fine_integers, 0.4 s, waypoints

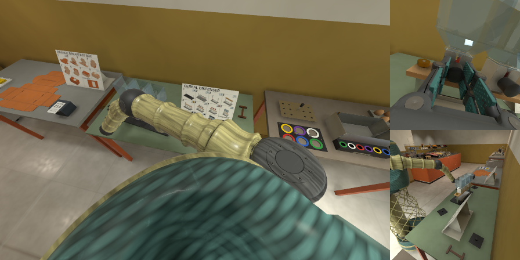R 952 -15 922, 58 -82 1, -82 -58 0, 28. Base. Head -34 57. Camera 108 -39 1637, 45 -31 -84, -56 -83 0
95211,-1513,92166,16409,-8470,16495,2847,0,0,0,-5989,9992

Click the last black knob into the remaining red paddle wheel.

95225,-1490,92170,16407,-8485,16485,4966,2,0,0,-5971,9989
